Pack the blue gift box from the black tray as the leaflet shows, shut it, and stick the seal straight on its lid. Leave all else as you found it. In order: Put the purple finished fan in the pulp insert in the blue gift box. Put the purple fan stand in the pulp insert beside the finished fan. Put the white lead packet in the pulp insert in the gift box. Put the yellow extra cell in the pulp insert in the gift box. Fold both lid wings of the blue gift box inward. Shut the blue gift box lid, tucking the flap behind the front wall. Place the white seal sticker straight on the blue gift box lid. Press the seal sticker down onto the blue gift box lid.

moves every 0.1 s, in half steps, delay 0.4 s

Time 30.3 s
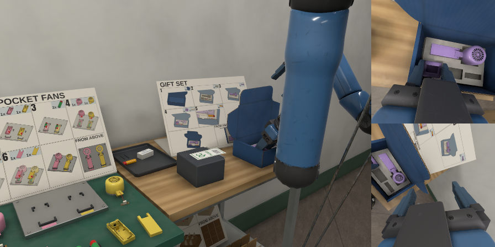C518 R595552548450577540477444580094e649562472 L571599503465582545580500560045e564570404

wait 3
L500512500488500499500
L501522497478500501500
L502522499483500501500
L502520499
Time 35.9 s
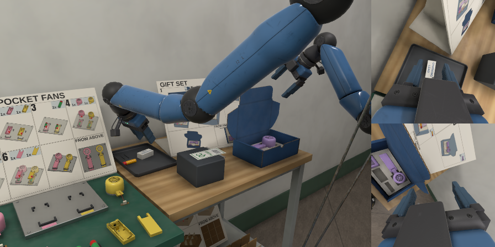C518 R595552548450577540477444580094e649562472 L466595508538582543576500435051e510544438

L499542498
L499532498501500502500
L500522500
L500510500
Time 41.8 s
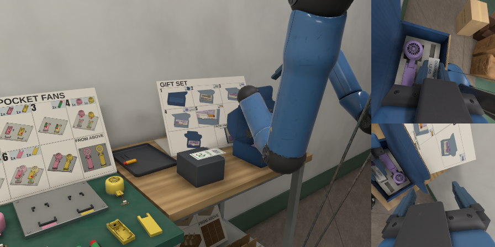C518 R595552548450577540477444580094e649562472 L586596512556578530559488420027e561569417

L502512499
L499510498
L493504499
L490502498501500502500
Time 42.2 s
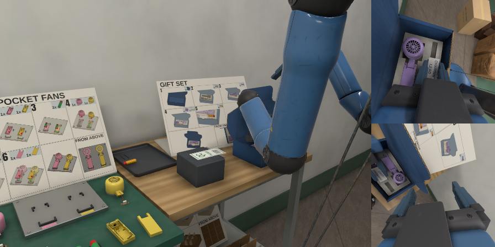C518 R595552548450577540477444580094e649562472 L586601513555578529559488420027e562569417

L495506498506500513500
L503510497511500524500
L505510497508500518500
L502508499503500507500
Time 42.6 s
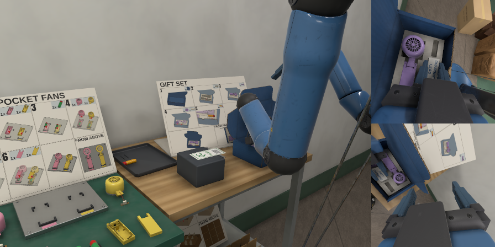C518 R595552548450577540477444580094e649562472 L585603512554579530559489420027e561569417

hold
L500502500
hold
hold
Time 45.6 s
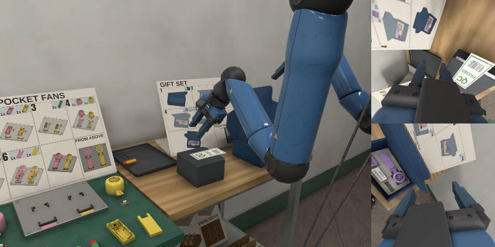C518 R595552548450577540477444580094e649562472 L503582493449582526547552428037e558569413

L394518494463488506500
L397524492462488504500
L402530493463486502500
L421536492465486496500
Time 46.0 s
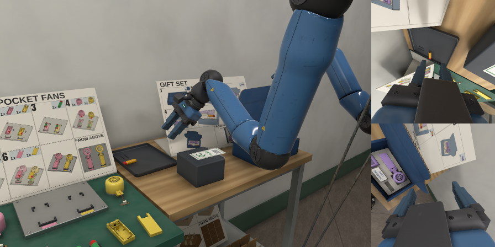C518 R595552548450577540477444580094e649562472 L480584491438578501547539421037e549566426

L443540491468486493500
L456538492470486492500
L473522495480492496500
L490506498
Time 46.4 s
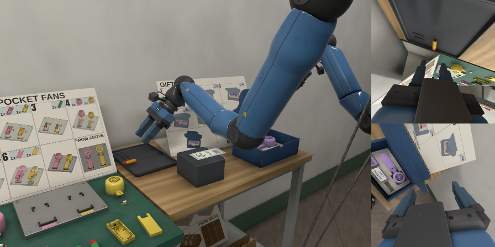C518 R595552548450577540477444580094e649562472 L458590489438574473555517418037e536557441

hold
hold
hold
R500500500
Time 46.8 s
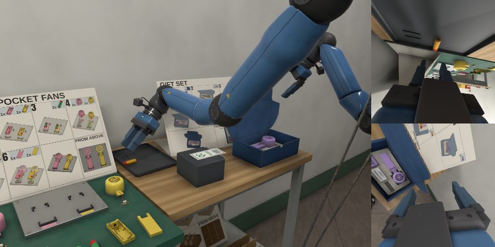C518 R595552548450577540477444580094e649562472 L450597488444570455562500422037e529549449

hold
hold
hold
L502516499507498490500
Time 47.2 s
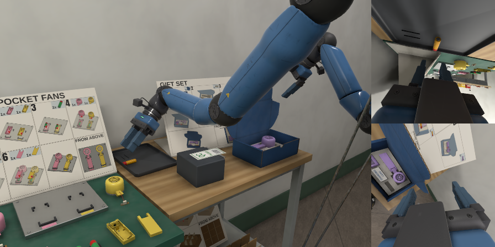C518 R595552548450577540477444580094e649562472 L450596488444570456562500422037e529549449

L501534497512498483500
L501544497
L501546497503500497500
L500538500
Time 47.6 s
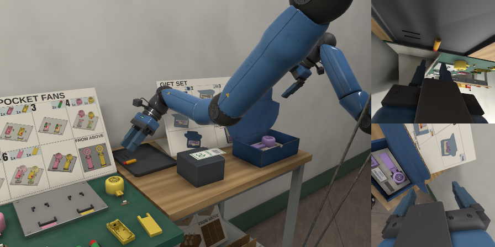C518 R595552548450577540477444580094e649562472 L450597488445571456562500422037e529549449

L500526500
L502514499
hold
L500500500
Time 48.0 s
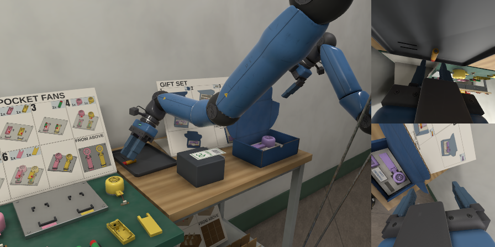C518 R595552548450577540477444580094e649562472 L450606488450577460563500422037e527548449

L500498500500500500494
hold
hold
L500500500
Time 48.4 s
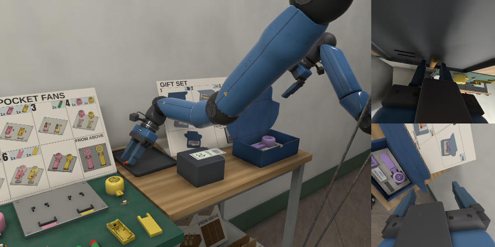C518 R595552548450577540477444580094e649562472 L450609488450577460563500422037e527548449

L500500500500500500494
hold
L500498500500500500494
hold
L500500500500500500494
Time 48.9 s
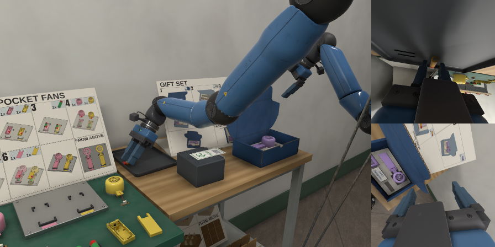C518 R595552548450577540477444580094e649562472 L450609488450577460563500422025e527548449

hold
L500500500500500500495
hold
hold
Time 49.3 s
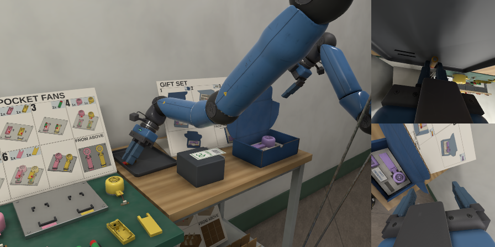C518 R595552548450577540477444580094e649562472 L450609488450577460563500422014e527548449

hold
L503458501507496501500
L507420501516492501500
L518426501530482504500
L532452503543472507500
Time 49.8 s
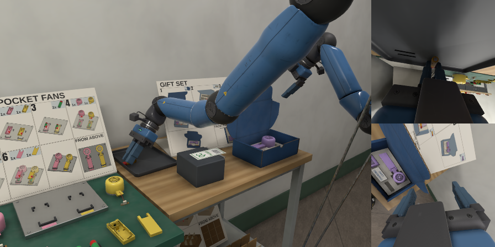C518 R595552548450577540477444580094e649562472 L450609488450577460563500422013e527548449

L548466504550468503500
L562470505550466499500
L575470505548464495500
L587472506549464491500
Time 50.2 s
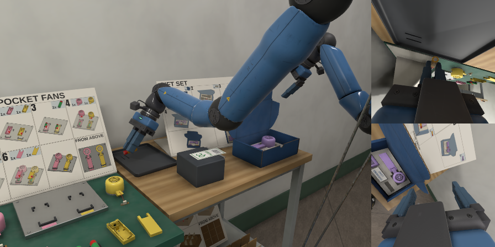C518 R595552548450577540477444580094e649562472 L454595489452583471572518433013e531554442

L593476505549464486500
L595478505546462481500
L593482505543462478500
L591486506541462474500
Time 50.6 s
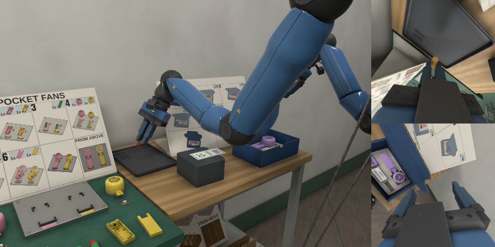C518 R595552548450577540477444580094e649562472 L468589490458590490585535460013e539561433

L592488508539462471500
L592490508538464467500
L593490510533464463500
L594490512529462458500
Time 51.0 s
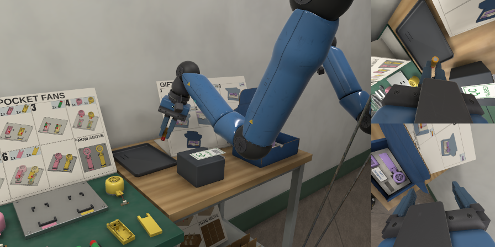C518 R595552548450577540477444580094e649562472 L488585491470595512595530497013e547566424

L596488513524462456500
L599488514518462454500
L600486515513462452500
L601486517509462452500
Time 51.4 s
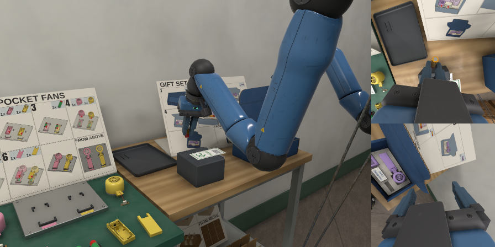C518 R595552548450577540477444580094e649562472 L510582493491594533594498533013e553568416

L600486520503462450500
L598488521499462450500
L596488526495460452500
L596492531491460451500
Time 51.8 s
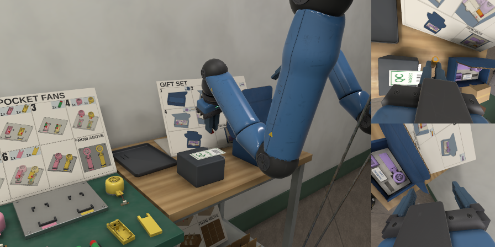C518 R595552548450577540477444580094e649562472 L529579496509590542578467554013e557569412

L598496536486462451500
L600500540483462453500
L603506542480462456500
L603510542478462457500
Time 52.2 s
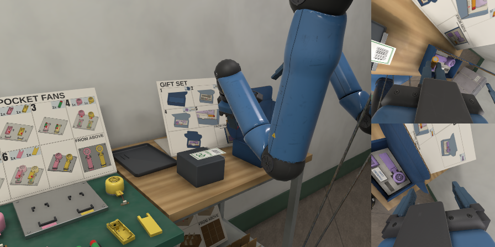C518 R595552548450577540477444580094e649562472 L553577502529584546538446575013e559570411

L599514542474460459500
L594518542473460462500
L584526538472460462500
L572532533472458462500
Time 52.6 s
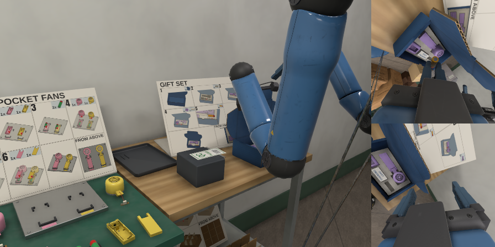C518 R595552548450577540477444580094e649562472 L575578511543579544497453588013e561569415

L556538527472458462500
L542544520473462466500
L524556513481474478500
L511562504490486489500
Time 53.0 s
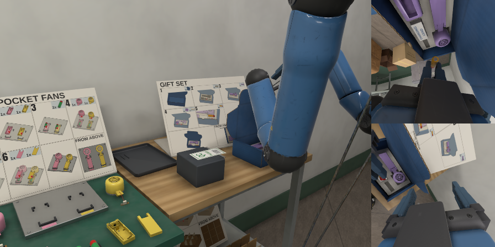C518 R595552548450577540477444580094e649562472 L593583519551575542459478589013e563568420

L503542501
L500516500
hold
hold
